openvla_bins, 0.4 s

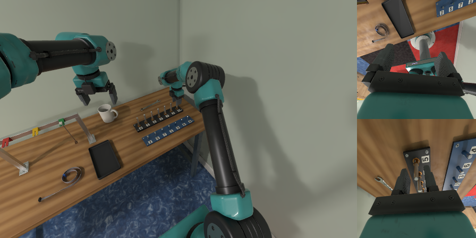R -11 -121 1017, 0 72 70, 57 57 -59, 34. L -297 -73 574, 0 71 70, 100 -5 5, 94. Camera 704, 0 -71 -70

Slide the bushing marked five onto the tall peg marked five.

140 105 81 128 128 128 92 128 128 128 128 128 128 255
